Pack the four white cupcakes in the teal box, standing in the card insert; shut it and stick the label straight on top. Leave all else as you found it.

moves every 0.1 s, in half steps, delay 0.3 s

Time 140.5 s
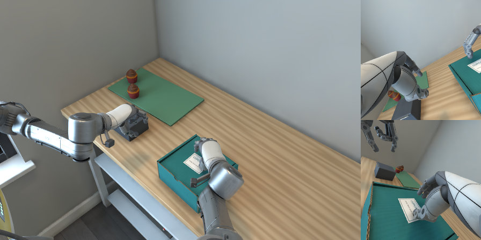C543 R511709429479585548493450586039t514523634i525579635m506578635r488579631e511644305 L460690450535588532444547432024t514477635i517421636m507453580r489456571e347675447

R470504526
R470504526t500497501
R472504524t500498501
R476504520
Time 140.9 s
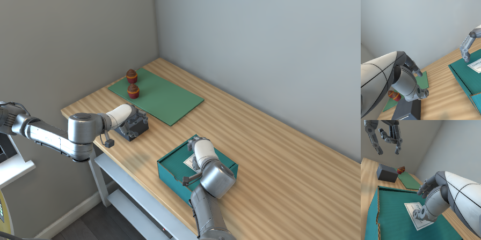C543 R505709431479585548493450586041t514521634i525579635m506578635r488579631e510646306 L460690449534588532444547432024t514477635i517421636m507453580r489456571e347675447

R483504511
hold
hold
hold
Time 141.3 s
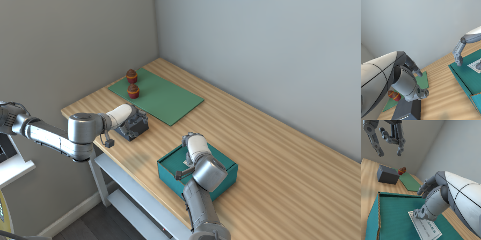C543 R500709437479586547493450587040t514523635i525579635m506578635r488579631e508648310 L460690449534588532444547432024t514477635i517421636m507453580r489456571e347675447

Rt499497500
R496502500t499496500i500501500m500501500r500501500
R496492500t499491500i500504500m500505500r500504500
R498478496t498487499i500508500m500508500r500508500
R505458482t498486499i500508500m500509500r500508500
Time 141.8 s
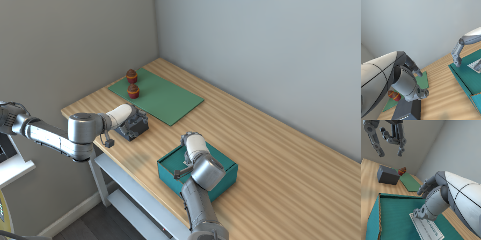C543 R499709437479586547493450586039t514523634i525579635m506578635r488579631e508649310 L460690449534588532444547432024t514477635i517421636m507453580r489456571e347675447

R515444465t499496500
R527452434t500501500
R539468407t501504500i500501500
R544478393
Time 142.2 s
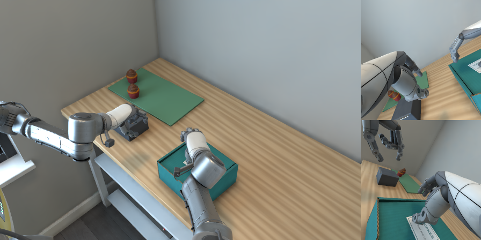C543 R499705436479586547493450586059t512511634i525586636m506586635r488587631e509646308 L460690450534588532444547432024t514477635i517421636m507453580r489456571e347675447

R544480393
R544482395
R544482395
R544480393 L498498500
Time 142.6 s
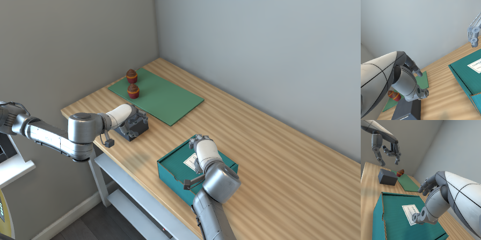C543 R508697417480585548493450586060t512513634i525588635m507589635r488589631e515639292 L460690449535588532444547432024t514477635i517421636m507453580r489456571e347675447

R544480395
R539484407
R532486422
R520490443
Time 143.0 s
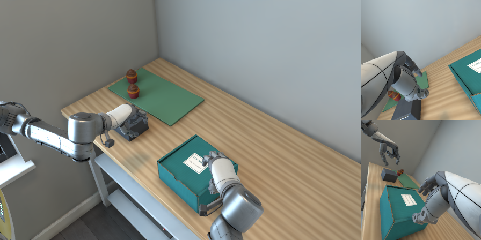C543 R518693395480585548493450586060t512513634i525588635m507589635r488589631e518630273 L460690450535588532444547432024t514477635i517421636m507453580r489456571e347675447

R513494465
R505496484
hold
hold
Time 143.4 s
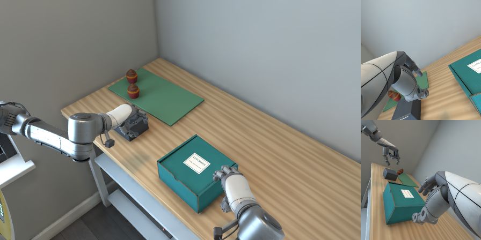C543 R524690380479585548493450586060t512513634i525588635m507589635r488589631e517622261 L460690449534588532444547432024t514477635i517421636m507453580r489456571e347675447

hold
hold
hold
hold
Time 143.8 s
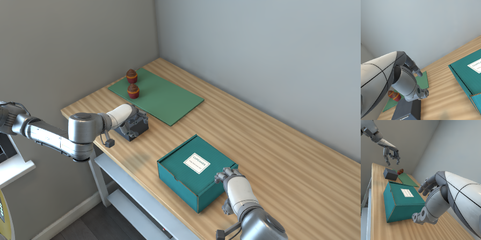C543 R525690379479585548493450586060t512513634i525588635m507589635r488589631e517621260 L460690449534588532444547432024t514477635i517421636m507453580r489456571e347675447

hold
hold
hold
hold
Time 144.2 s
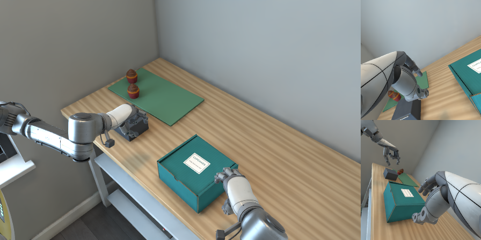C543 R525690379479585548493450586060t512513634i525588635m507589635r488589631e517621260 L460690449534588532444547432024t514477635i517421636m507453580r489456571e347675447

hold
hold
hold
hold
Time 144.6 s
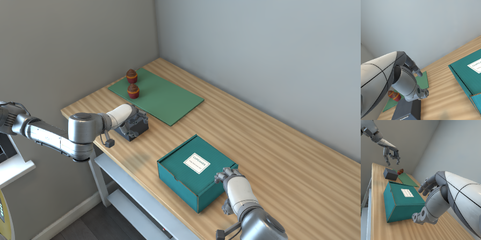C543 R525690379479585548493450586060t512513634i525588635m507589635r488589631e517621260 L460690449534588532444547432024t514477635i517421636m507453580r489456571e347675447

done
